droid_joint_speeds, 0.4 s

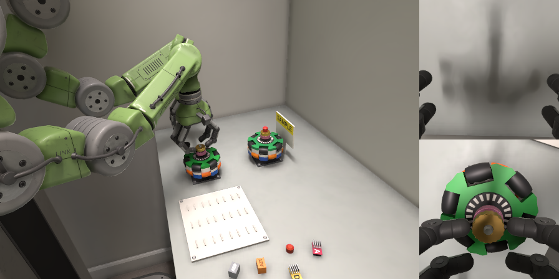R joints -48 -7 63 52 127 139 -23, 378 130 87, 0 0 -100, -95 -30 0, 31, tips 19 -23 131, 18 23 131, -18 23 130, -18 -23 130. L joints 24 -34 75 67 127 139 103, 396 337 75, 0 0 -100, -100 0 0, 113, tips 18 65 147, 18 -65 147, -18 -65 147, -18 65 146. Torso joints 722. Base. Camera 293 -544 513, 15 85 -51, 97 -24 -10

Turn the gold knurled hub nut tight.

[0.00, -0.29, 0.42, -0.23, 0.12, -0.17, -2.03, 0.76, 0.000, 0.000, 0.000, 0.000, 0.000, 0.000, 0.000, 0.000, 0.000, 0.000, 0.000, 0.000, 0.00, 0.00, 0.00, 0.00, 0.00, 0.00, 0.00, 0.10, 0.000, 0.000, 0.000, 0.000, 0.000, 0.000, 0.000, 0.000, 0.000, 0.000, 0.000, 0.000, 0.000, 0.000, 0.000, 0.000]
